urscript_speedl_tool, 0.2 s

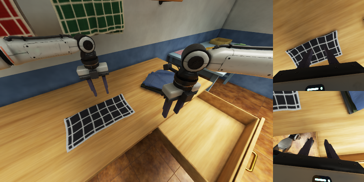R 158 359 248, 0 100 0, 94 0 34, 53. L -202 359 385, 0 100 0, 94 0 35, 54. Base. Head 0 42. Camera 1287, 0 67 74, 100 0 0

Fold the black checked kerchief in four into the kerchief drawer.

speedl(in_tool([-0.001, 0.004, 0.000, 0.00, -0.01, 0.00]), a=5) # right
rq_move(150) # right
speedl(in_tool([0.002, -0.002, 0.000, 0.00, 0.00, 0.00]), a=5) # left
rq_move(148) # left
set_base([0.000, 0.000, 0.52])
set_head([0.00, 0.00])
